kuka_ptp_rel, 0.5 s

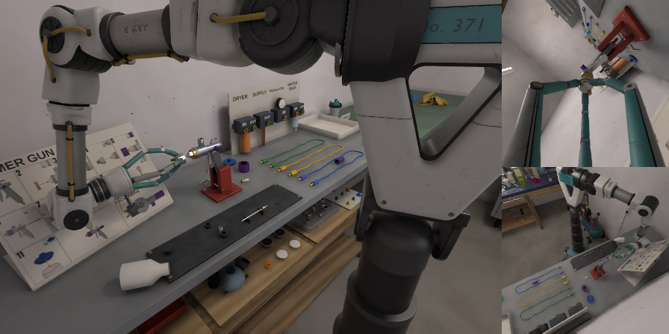R joints 14 93 -88 89 116 -108 81, -173 -582 184, -90 44 5, -44 -87 -22, 22, tips 0 -17 198, 16 9 199, -15 8 199. Torso joints 501. Base. Camera 409 -103 530, -82 -34 -46, -37 93 -2

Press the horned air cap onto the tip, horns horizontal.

PTP_REL {A1 -0.09, A2 2.02, A3 -0.07, A4 3.34, A5 -1.33, A6 2.64, A7 -0.11}
GRIP(6.4)
